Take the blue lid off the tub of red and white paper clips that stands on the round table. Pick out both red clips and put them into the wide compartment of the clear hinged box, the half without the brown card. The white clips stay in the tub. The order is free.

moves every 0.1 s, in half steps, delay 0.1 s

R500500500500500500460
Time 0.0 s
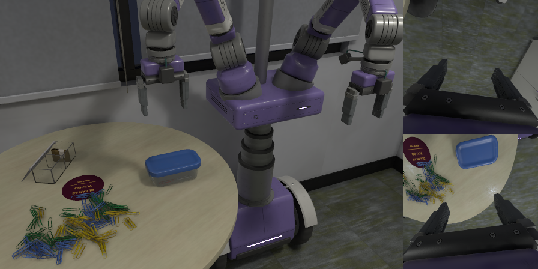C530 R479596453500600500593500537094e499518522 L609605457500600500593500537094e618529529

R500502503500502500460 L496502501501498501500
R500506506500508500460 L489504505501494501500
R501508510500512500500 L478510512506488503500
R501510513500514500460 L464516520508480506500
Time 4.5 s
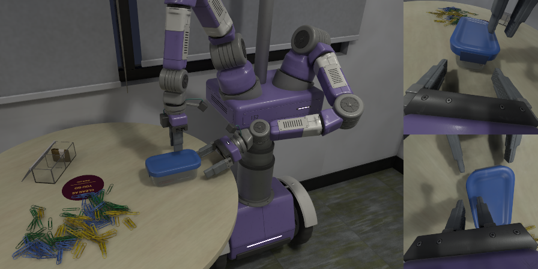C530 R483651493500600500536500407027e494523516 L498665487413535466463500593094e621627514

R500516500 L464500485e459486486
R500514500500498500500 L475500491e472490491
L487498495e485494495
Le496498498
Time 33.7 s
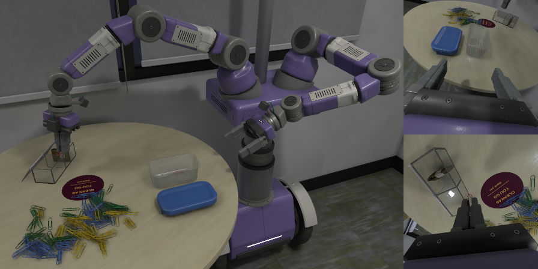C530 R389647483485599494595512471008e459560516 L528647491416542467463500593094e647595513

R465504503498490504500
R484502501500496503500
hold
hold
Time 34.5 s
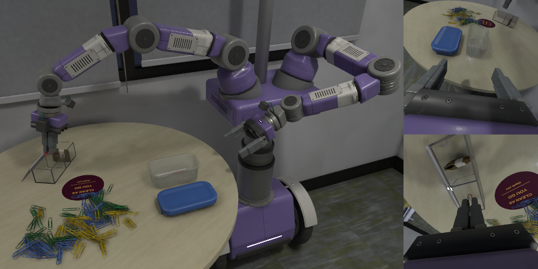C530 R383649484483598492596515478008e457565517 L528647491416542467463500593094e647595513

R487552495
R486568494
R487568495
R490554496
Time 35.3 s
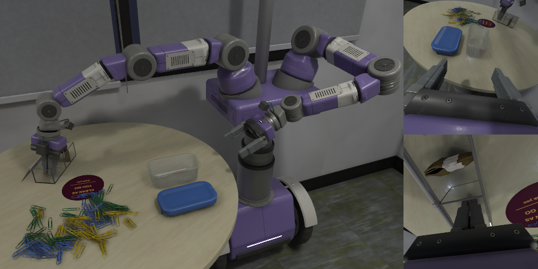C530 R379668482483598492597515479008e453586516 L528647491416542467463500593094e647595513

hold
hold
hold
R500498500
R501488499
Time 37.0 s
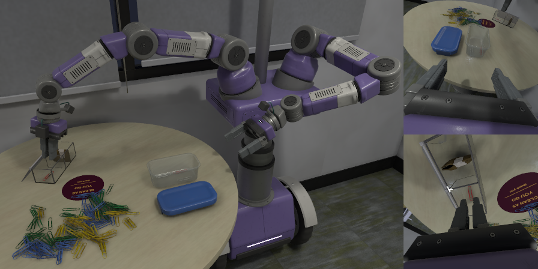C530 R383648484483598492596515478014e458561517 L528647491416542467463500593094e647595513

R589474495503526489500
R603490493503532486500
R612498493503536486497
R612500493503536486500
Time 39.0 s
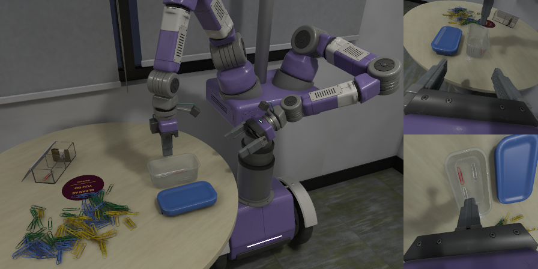C530 R477646477500600501533501406000e496524512 L528647491416542467463500593094e647595513

R500500500
R506508503
R511516509
R521532516500498500500
R531546523499496501500
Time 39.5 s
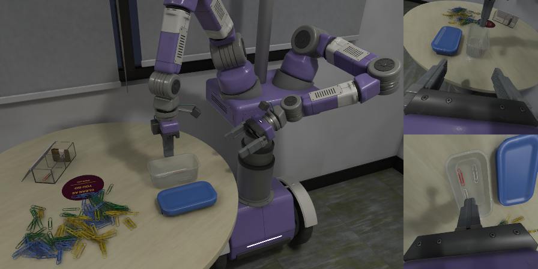C530 R478648478500600500533500406000e496525510 L528647491416542467463500593094e647595513

R535560528500496500500
R532568525499496499500
R521562516
R510548507
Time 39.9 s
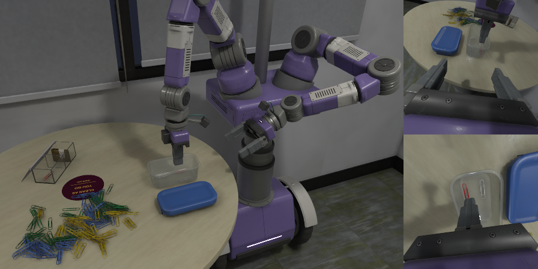C530 R485662484500600500536500407000e495532501 L528647491416542467463500593094e647595513

R504534502
R500522500
R497512497
R496504493
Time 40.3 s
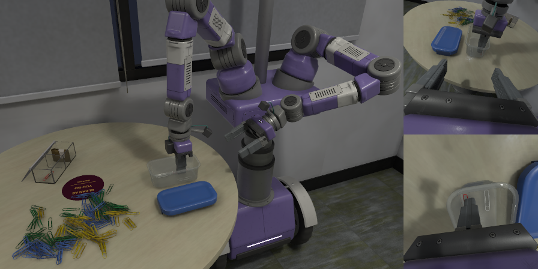C530 R486668484500600500536500407000e494537498 L528647491416542467463500593094e647595513

R493504487
R492504483
R491504481
R492504483
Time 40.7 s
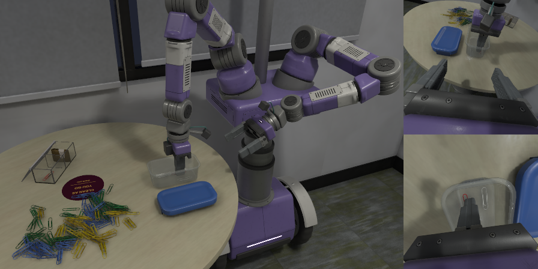C530 R485668482500600500536500407000e493537498 L528647491416542467463500593094e647595513

R495504486
R496504490
R497496494
R499490499500500500517
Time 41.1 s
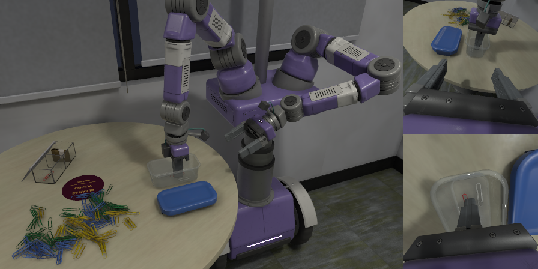C530 R484668479500600500536500407000e493537497 L528647491416542467463500593094e647595513

R498488507
R498490513
R498494510
R498498504
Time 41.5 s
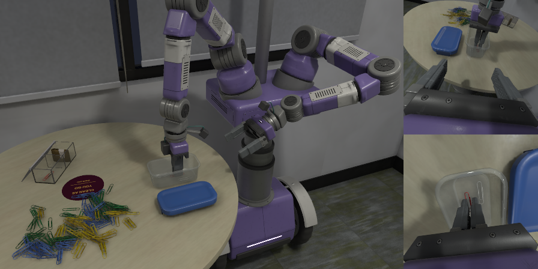C530 R483666481500600500536500407017e493535499 L528647491416542467463500593094e647595513

hold
hold
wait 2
R500510500
R500520500
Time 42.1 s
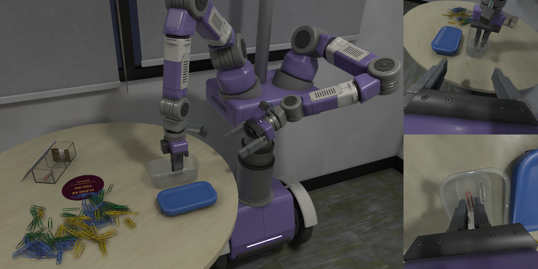C530 R483666481500600500536500407017e493536499 L528647491416542467463500593094e647595513

R500518500
R499512499
R500510500
hold
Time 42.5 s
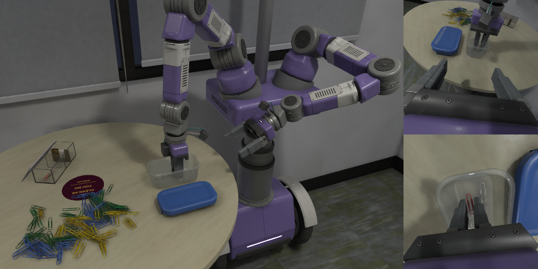C530 R483669481500600500536500407017e493538498 L528647491416542467463500593094e647595513

hold
R500510500500500500483
hold
hold
hold
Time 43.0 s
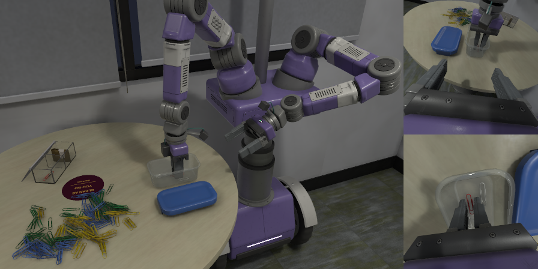C530 R483669481500600500536500407011e493538498 L528647491416542467463500593094e647595513

hold
hold
hold
hold
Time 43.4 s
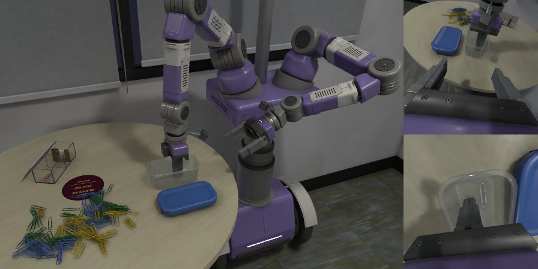C530 R483669481500600500536500407001e493538498 L528647491416542467463500593094e647595513

R499506499
R499502499
R499494499
R500486500
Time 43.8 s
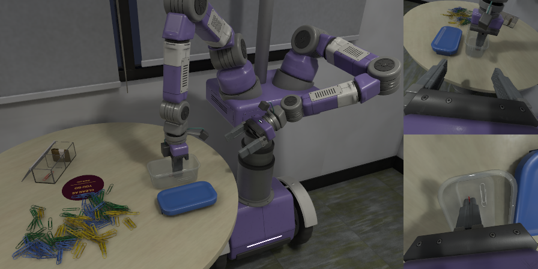C530 R483668481500600500536500407001e493537498 L528647491416542467463500593094e647595513

R500476500
R500468500
R500446500e509460538
R497424500
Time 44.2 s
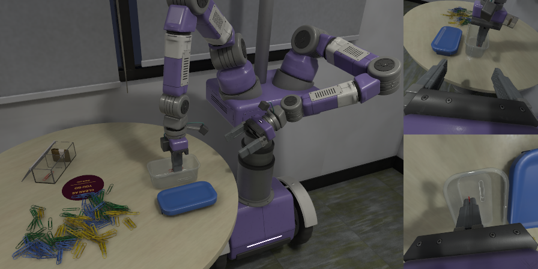C530 R483660481500600500536500407001e495531503 L528647491416542467463500593094e647595513

R484414501500496500500
R466418502500492500500
R435448501501482501500
R409480503503472500500
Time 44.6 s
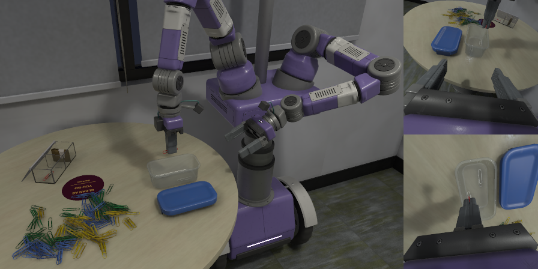C530 R475644481499600499543500410001e495522517 L528647491416542467463500593094e647595513

R395494503501470499500
R391496501500470500500
R392498503500468500500
R392500503500468500500
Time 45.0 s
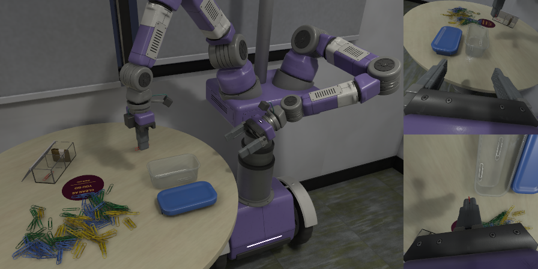C530 R452643482500600500563500422001e486527516 L528647491416542467463500593094e647595513

R392502503499468501500
R392502503500468503500
R391504504498468507500
R390508503497468511500
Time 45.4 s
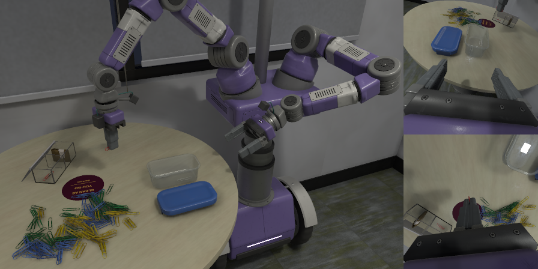C530 R428643483498600500580501439001e477536514 L528647491416542467463500593094e647595513

R390510503498470513500
R390510503498470513500
R391512501495468513500
R392512503495468513500
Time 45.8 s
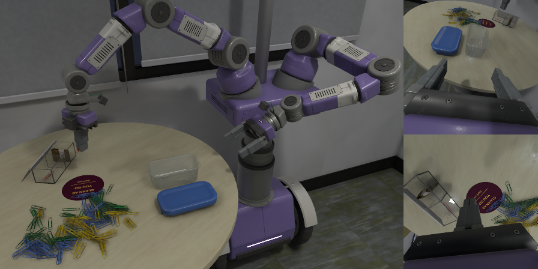C530 R403645483490599496591508460001e466548515 L528647491416542467463500593094e647595513

R400512502498472513500
R412510501500476511500
R436506500497482508500
R462504500497488506500
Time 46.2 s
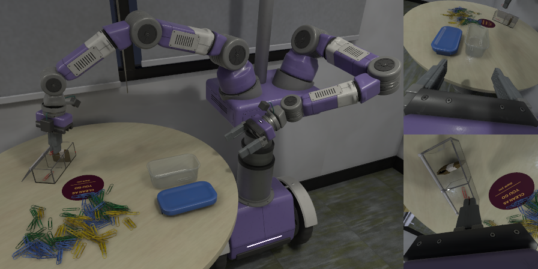C530 R385648484484598493596514477001e458563517 L528647491416542467463500593094e647595513

R482500501
hold
R499500499
hold
R500502500
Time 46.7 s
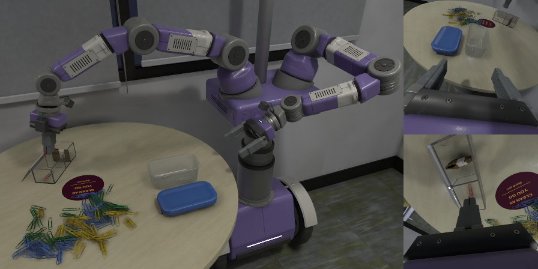C530 R382648484483598492597515479001e457565517 L528647491416542467463500593094e647595513

R499512499
R497528500
R492552500
R487566498
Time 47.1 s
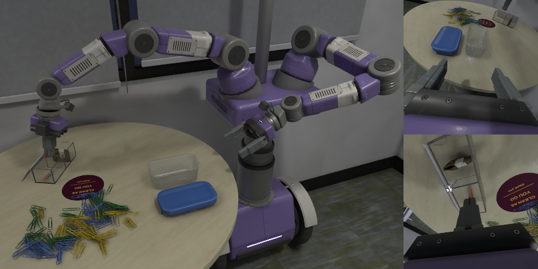C530 R381654484483598492597515479001e455570517 L528647491416542467463500593094e647595513

R489566497
R490552496
R494536497
R497524497500500500512
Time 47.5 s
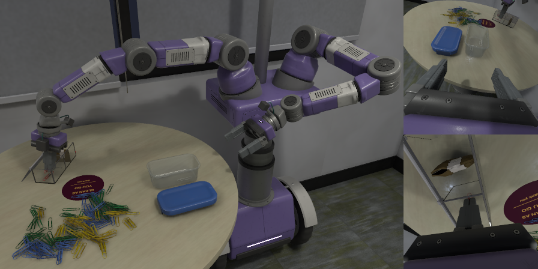C530 R379666483483598492597515479001e454583517 L528647491416542467463500593094e647595513

hold
hold
R500500500
hold
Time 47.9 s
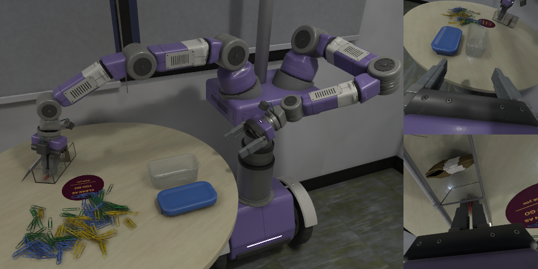C530 R379667483483598492597515479013e453585517 L528647491416542467463500593094e647595513

hold
hold
hold
R501488501
R504474502
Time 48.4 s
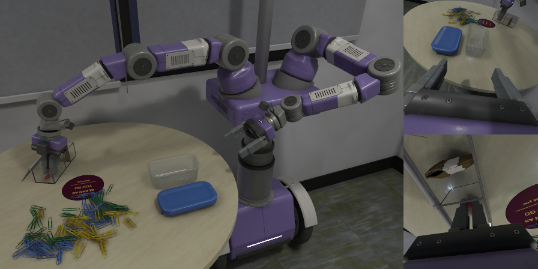C530 R379667483483598492597515479013e454584517 L528647491416542467463500593094e647595513

R507452502
R511432506500500500540
R513414507500500500540
R511406506500500500540
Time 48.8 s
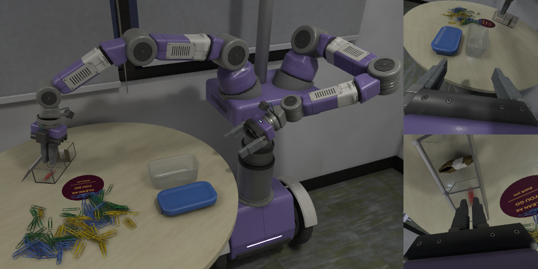C530 R381652484483598492597515479013e456569517 L528647491416542467463500593094e647595513

R510410504500500500540
R507424504501500499540
R504446502501500499540
R503468500500500500540
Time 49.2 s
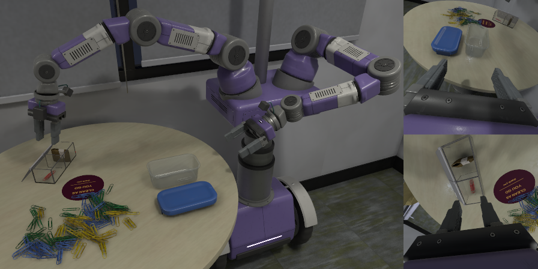C530 R383635485483598492597515479053e459558518 L528647491416542467463500593094e647595513

R501486501500500500540
R500496500500498500540
R499500499500500500535
R500502500500500500500
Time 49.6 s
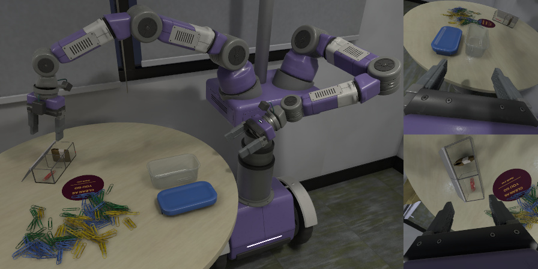C530 R383634485483598492597515479088e459556519 L528647491416542467463500593094e647595513

hold
hold
hold
hold
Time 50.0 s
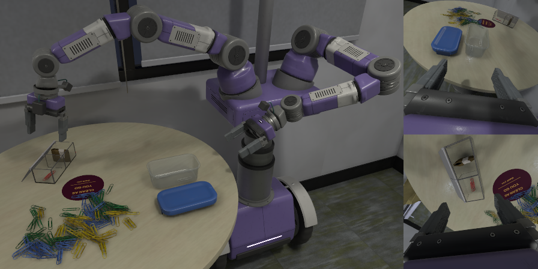C530 R383634485483598492597515480094e459556519 L528647491416542467463500593094e647595513

hold
hold
hold
hold
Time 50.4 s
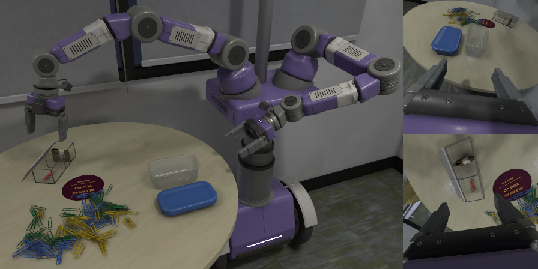C530 R383634485483598492597515480094e459556519 L528647491416542467463500593094e647595513

hold
hold
hold
hold
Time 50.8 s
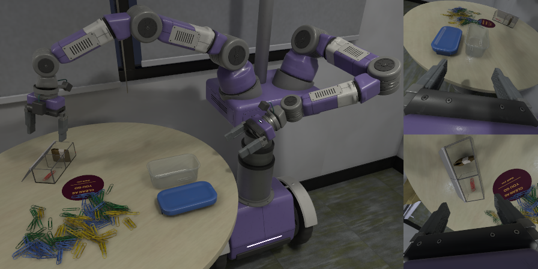C530 R383634485483598492597515480094e459556519 L528647491416542467463500593094e647595513

done
